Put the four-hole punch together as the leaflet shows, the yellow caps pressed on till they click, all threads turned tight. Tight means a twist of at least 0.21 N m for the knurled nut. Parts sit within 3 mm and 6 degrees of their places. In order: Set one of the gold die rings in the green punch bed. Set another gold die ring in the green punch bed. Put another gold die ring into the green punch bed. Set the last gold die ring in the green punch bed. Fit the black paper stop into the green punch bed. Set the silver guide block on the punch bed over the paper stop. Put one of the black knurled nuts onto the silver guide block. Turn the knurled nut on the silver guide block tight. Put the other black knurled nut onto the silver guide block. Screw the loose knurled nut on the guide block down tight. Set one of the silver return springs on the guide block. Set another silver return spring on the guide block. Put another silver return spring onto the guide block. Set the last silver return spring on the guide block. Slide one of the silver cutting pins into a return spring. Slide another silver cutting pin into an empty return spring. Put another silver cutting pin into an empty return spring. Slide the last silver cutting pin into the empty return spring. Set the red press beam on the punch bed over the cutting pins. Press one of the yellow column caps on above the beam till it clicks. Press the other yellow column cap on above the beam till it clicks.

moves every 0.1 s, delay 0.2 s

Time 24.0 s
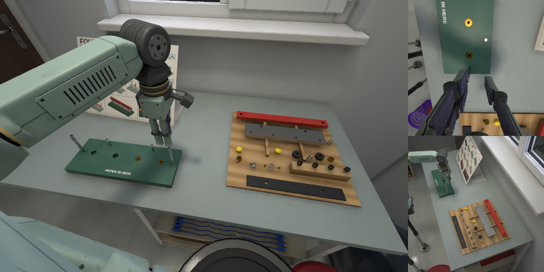C547 R482592333499600500516500599029e427545263

R556499500e516497539
R555500500e517506544
R553500501e521503542
R554500501
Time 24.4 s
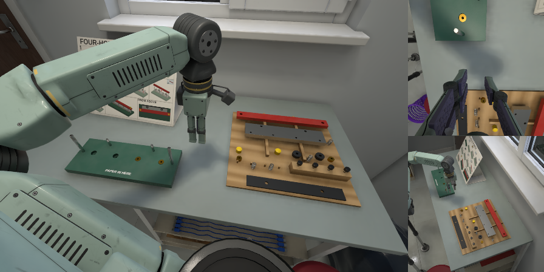C547 R503591333499600500516500599029e434544279

R553500501e529498539
R553500500e532505542
R554501501
R554501501e539502536
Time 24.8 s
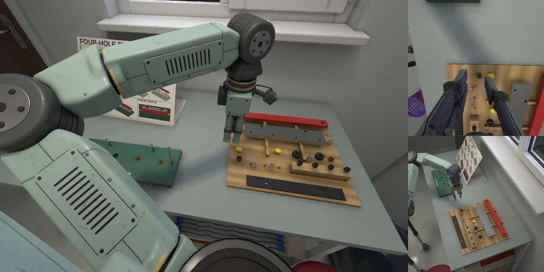C547 R526591333499600500516500599029e448543298

R553501500e541508536
R553502501e543504531
R554503501
R553504501
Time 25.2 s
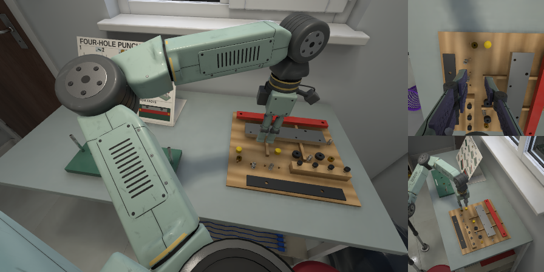C547 R550591333499600500516501599029e467544313

R553506501
R552507501e548513521
R554509500e551518520
R552512501
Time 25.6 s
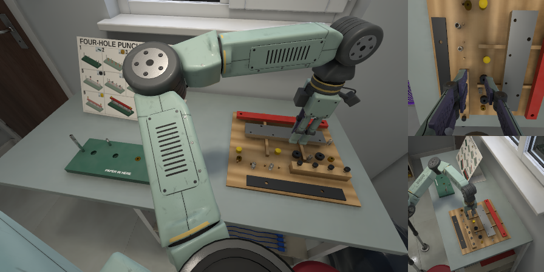C547 R574593333499600500516500599029e488545322

R550515501
R548520501
R542529501
R532534501
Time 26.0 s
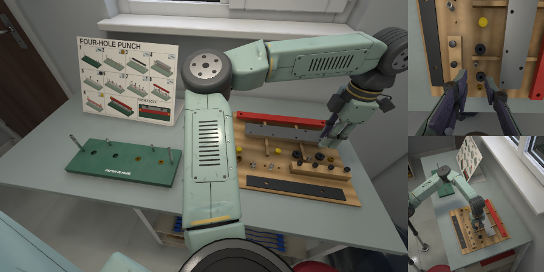C547 R599601333499600499516501599029e510549326

R518530501
R506522502
R500511502
R499504501
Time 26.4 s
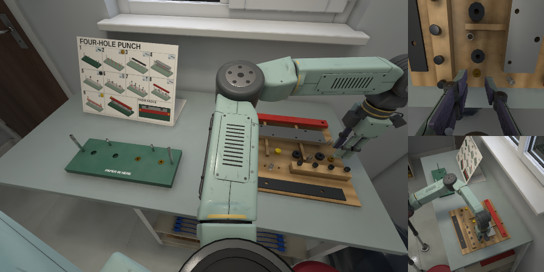C547 R608612333499600500516500599029e519555327

hold
hold
R499506500
R499512499
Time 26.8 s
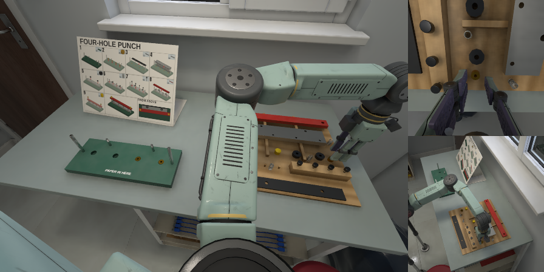C547 R608614333500600500516500599029e518556327

R499514500
R499512500
R500508500
R500505500
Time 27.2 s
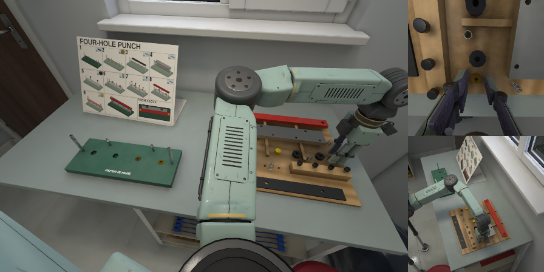C547 R608619333500600500516500599029e518558328

hold
hold
R500500500500500500480
hold
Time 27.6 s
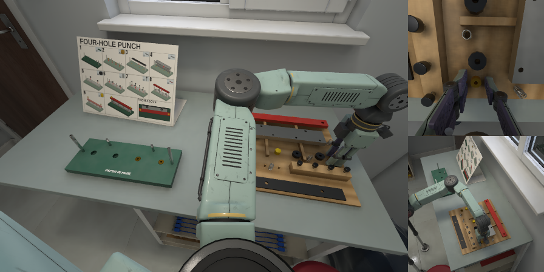C547 R608620333500600500516500599029e518559328

hold
hold
hold
hold
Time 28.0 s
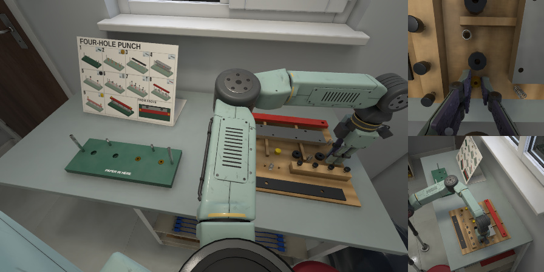C547 R608620333500600500516500599016e518559328

hold
hold
hold
hold
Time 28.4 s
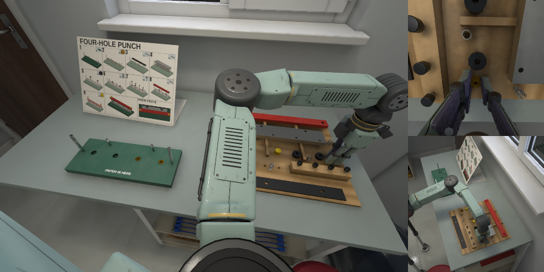C547 R608620333500600500516500599015e518559328

R499490500
R497479500
R488468500
R478463501
R466465501
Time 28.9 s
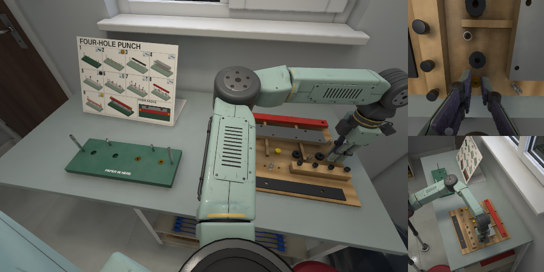C547 R607614333500600500516500599015e515555327

R457471501
R453478500
R450482500
R450487501
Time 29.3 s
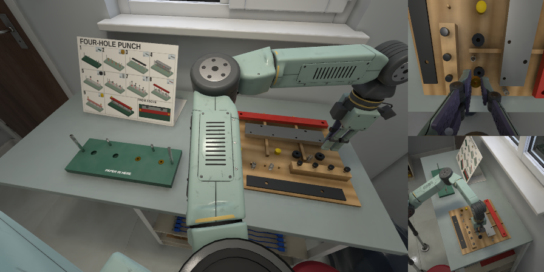C547 R591600333501600501516499599015e498548325

R448490501
R447492501
R448493500
R448495501
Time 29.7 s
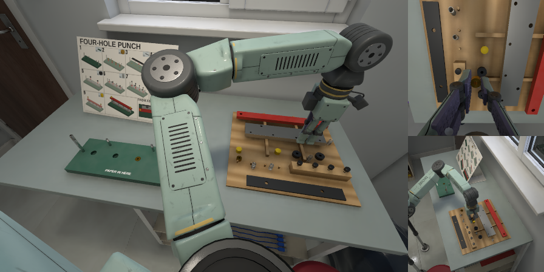C547 R569595334501600501516499599015e477547319

R447497501
R446498501
R447498500
R447498500
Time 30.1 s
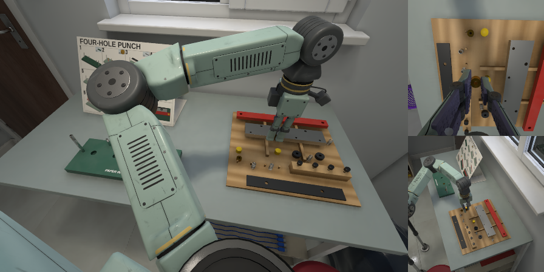C547 R546592334501600501516499599015e458550310

R448499501e465499465
R447500501e466497461
R448500501e470501463
R449501501e474496460
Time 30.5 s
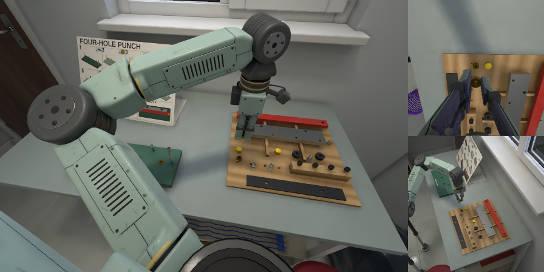C547 R523592334500600500516500599015e441551294

R448501501e477498461
R446501500e478506463
R447501500e482503463
R448502501e487496463
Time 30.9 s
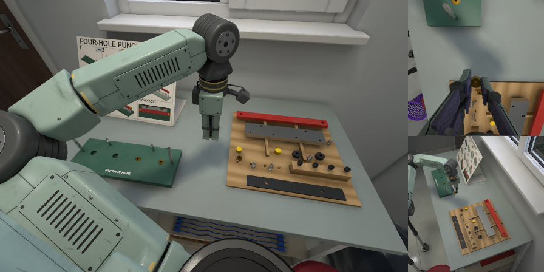C547 R497592335500600500516500599015e430553277

R448503501e488500466
R448504501e490505471
R447505501e494497471
R447506501e495497472
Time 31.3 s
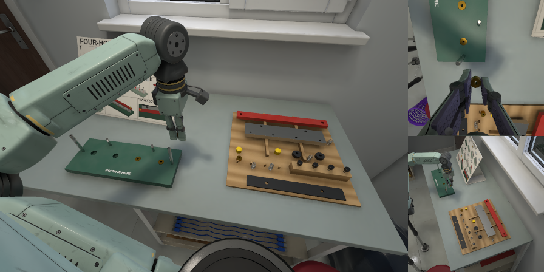C547 R477593335501600500516500599015e424553262

R448506500e495503477
R449509500
R448512501
R450516501e497505486
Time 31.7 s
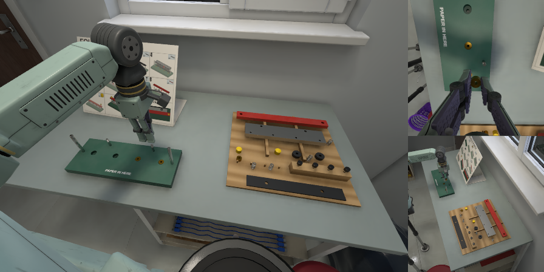C547 R454596335500600500516500599015e422555252

R454520501e500496488
R459526500
R469531500
R482528501
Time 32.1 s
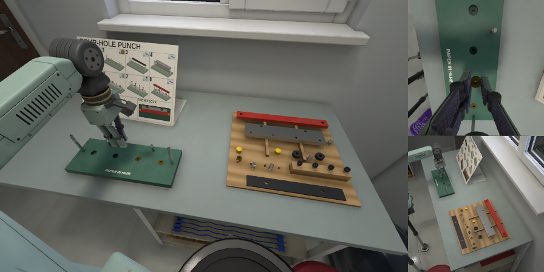C547 R431605335500600500516500599015e420557247

R494521501
R500511500
R501503500
hold
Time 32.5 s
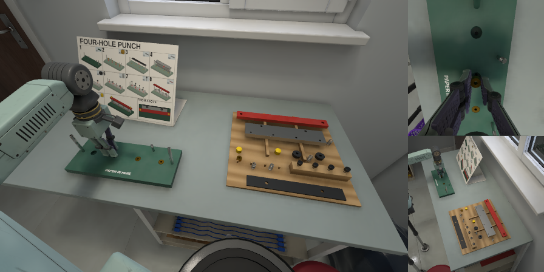C547 R426614335500600500516500599015e419562246

hold
R500501500
R500502500
R500503501
R500503501
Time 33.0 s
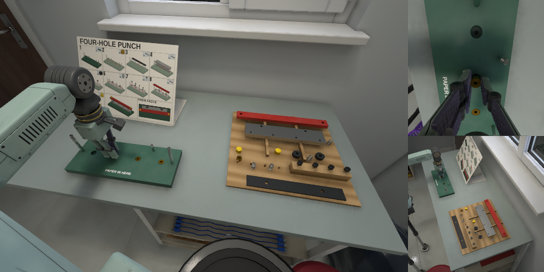C547 R426615335500600500516500599015e419562246

R500503500
R501503500
R500504500
R500504500
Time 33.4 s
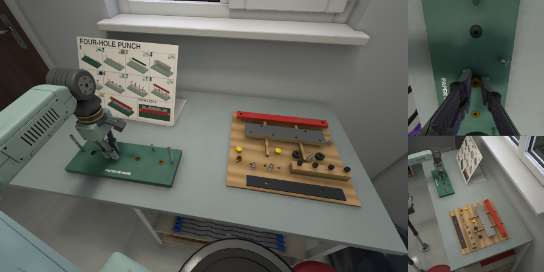C547 R426617336500600500516500599015e419563246

R500503500
hold
hold
R500501500499500500510
R500500500
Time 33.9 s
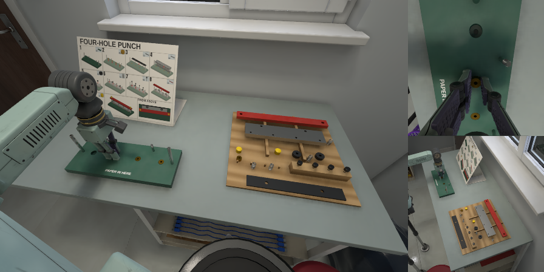C547 R426617336500600500516500599015e419563246

R500500500500500500500
hold
hold
hold
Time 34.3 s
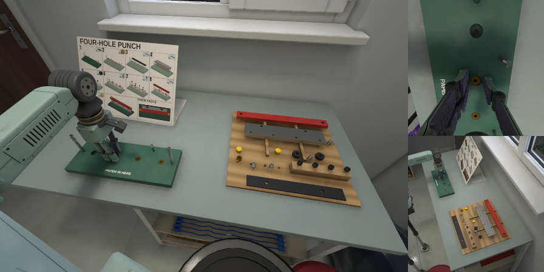C547 R426617336500600499516501599025e419563246

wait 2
R500491501
R503480501500499500504
R512468500500494500500
R523463499500488500500
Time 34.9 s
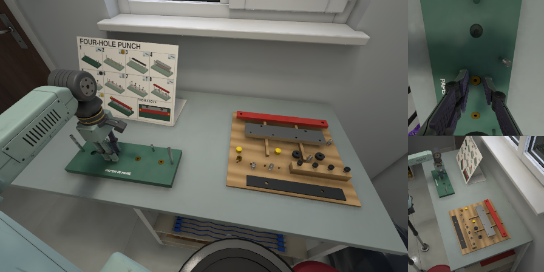C547 R426615336500600500516500599025e420561246

R536466500500485500500
R544475500500484500500
R550483499500484499500
R551489499499484499500
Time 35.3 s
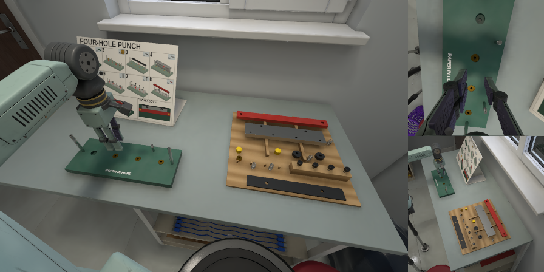C547 R438600336500600500498500600029e422551248

R553492500499484499500e505490515
R554495500500484500500e504497520
R554497499500484500500
R553499499500484499500e507496525
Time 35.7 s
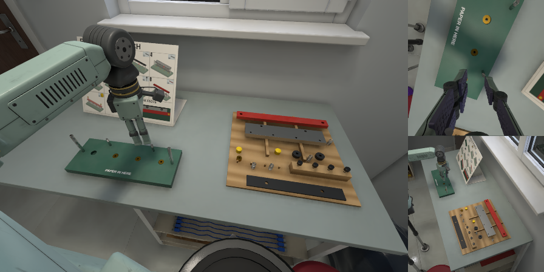C547 R461595335500600500473500596029e425547255

R553500500500484499500e507501530
R553501500500484499500e510497531
R553502499500484499500e512500534
R553503499500484499500e514501536
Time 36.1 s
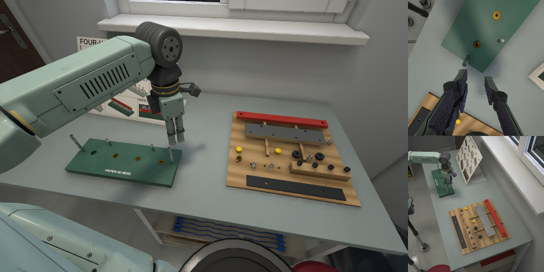C547 R484595335500600500451500587029e429544267

R553506500500484499500e516506540
R553508500500483500500e520502539
R552513499500483500500e522504539
R548517499500484500500e523508538
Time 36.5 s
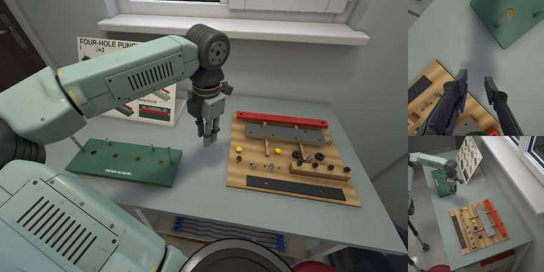C547 R511597335500600499429500570029e437545284

R541526500500485499500e521508532
R532532500501486499500e517505523
R519529499501490499500
R506521500
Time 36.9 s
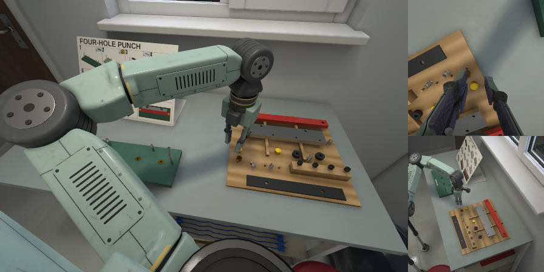C547 R527606334499600499416500554029e446547299

R500511501500499499500
hold
hold
hold
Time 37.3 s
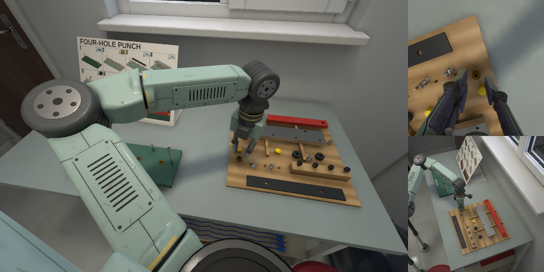C547 R531614334500600499413500549029e447549300

hold
R500506499
R500512499
R500514500
R500513499
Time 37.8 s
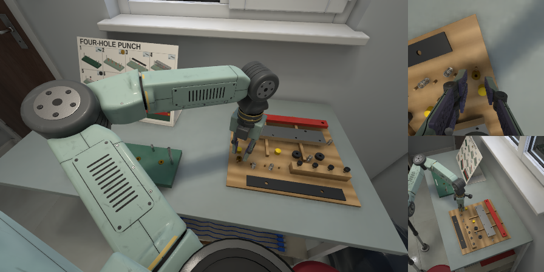C547 R530616334500600500413500549029e447550301

R499509499
R499504500
R500502500
hold
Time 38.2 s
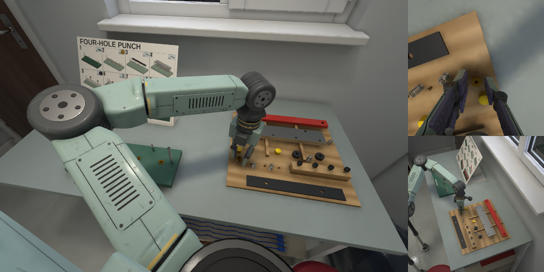C547 R530620334500600500413500549029e446552301

hold
R500500500500499501480
hold
R500500500500500500500
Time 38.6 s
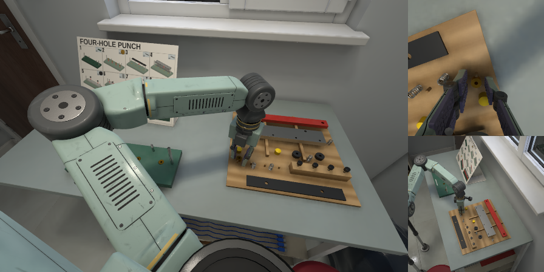C547 R530621334500600500413500549029e447552301

hold
hold
hold
hold
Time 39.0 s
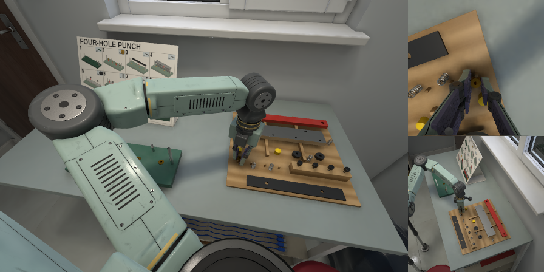C547 R530621334500600500413500549016e447552301

hold
hold
hold
R499490500
R497478501500502500500
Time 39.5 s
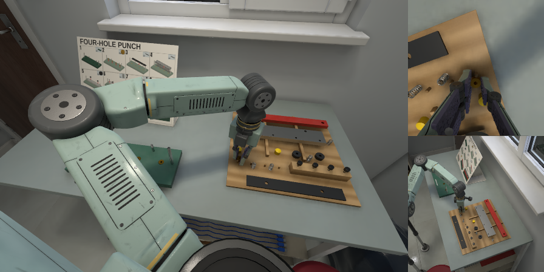C547 R530621334500600500413500549015e447552301

R490466501500506500500
R481460500500510500500
R469462501500512500500
R460468502500513500500
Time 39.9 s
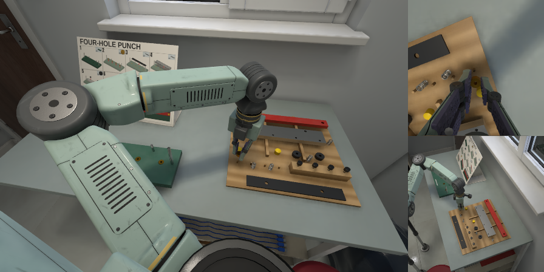C547 R527610334500600500416500554015e444548296

R454476502499514500500
R450482502499514501500
R448487502500513501500
R446490502500513501500e481506467
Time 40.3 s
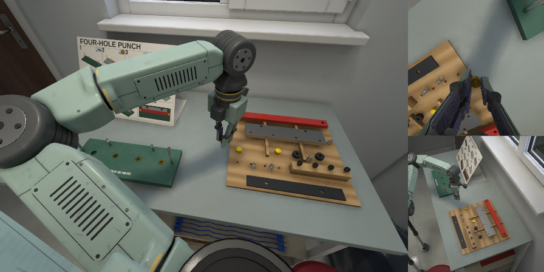C547 R510596335501600500428501570015e434550283

R445493502500514501500e485500465
R447496502500514501500e487501467
R447498502500513501500e490497467
R447499502500513500500e492499471
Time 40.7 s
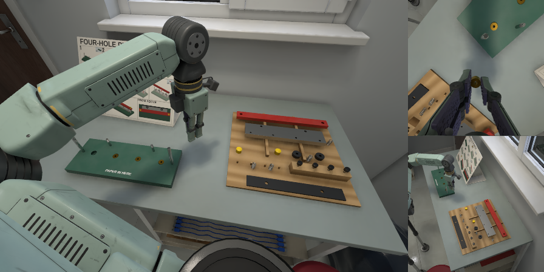C547 R486592336500600500444500583015e426552269

R446499502500513500500e492505475
R447501502500513501500e496498478
R447502502500513501500e497498480
R447502502500513501500e496504484
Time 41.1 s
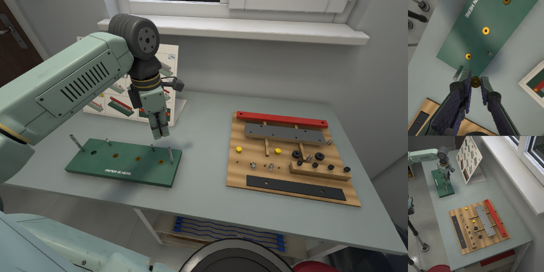C547 R463592337501600500461500592015e423552257

R447504502500513501500e499497486
R446507502500514501500e499498488
R446509502501514501500e497507493
R449512503501513500500e496513497
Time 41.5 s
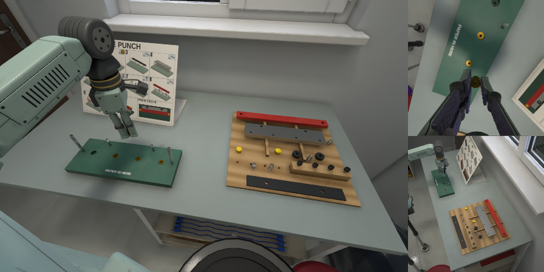C547 R439593337500600499481501598015e422552251

R449517502500513500500
R452522502500513501500
R462531502500513501500
R473536502500512501500
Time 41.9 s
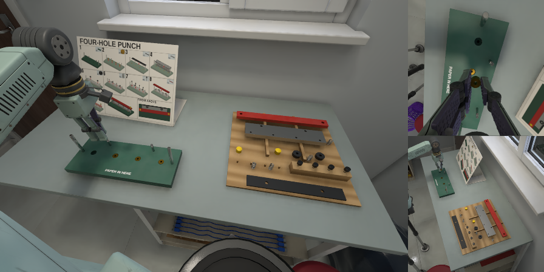C547 R414601338501600499503500600015e420558250

R484532501500508501500
R495522501501503501500
R500512501
hold
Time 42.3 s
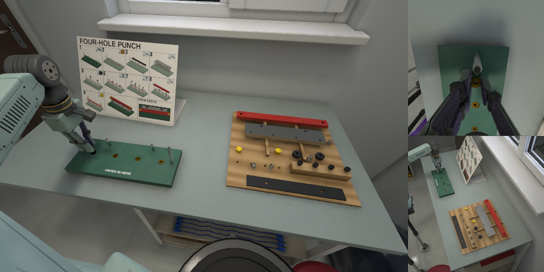C547 R406612339500600499515501599015e419565250

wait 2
R500500500
R500502500
R500503500
R500504501
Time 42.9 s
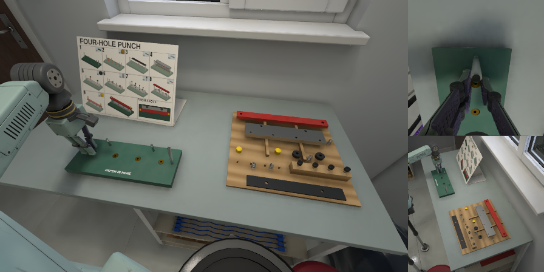C547 R406614339500600500515500599015e419566250

R500504501
R500504500
R500503500
R500504500
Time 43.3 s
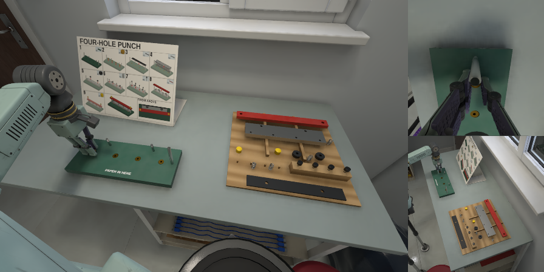C547 R406616339500600500515500599015e419567250

hold
hold
hold
R500501500500501500510
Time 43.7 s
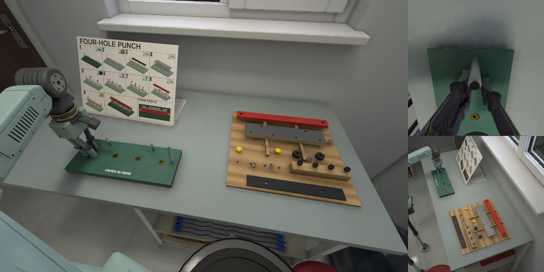C547 R406617339500600500515500599015e419567250

hold
hold
hold
hold
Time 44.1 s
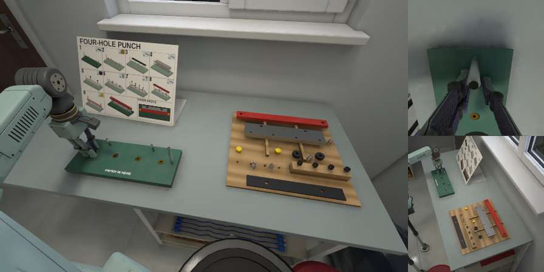C547 R406617339500600500516500599025e419567250

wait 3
R500492499
R503481499500500500523
R512469498
R524464496
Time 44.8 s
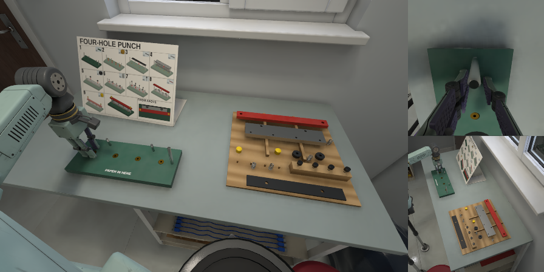C547 R406615339500600500516500599025e419565250

R536468493
R544477492
R549484491
R551488490499500499500
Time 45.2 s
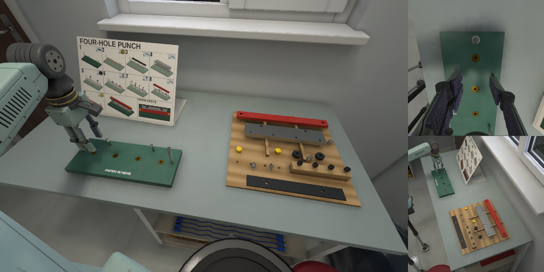C547 R418601337499600500516500599048e420558248

R550492490
R552495490
R553497491
R552498491
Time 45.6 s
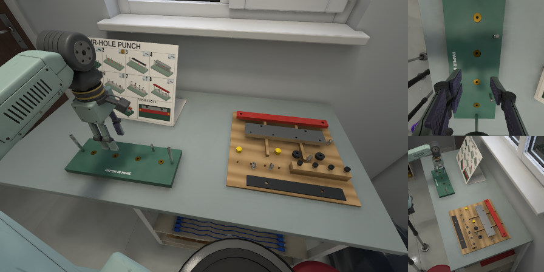C547 R440596332499600500516500599048e421554246

R552499491
R552500491
R552500490
R552500490e508486518
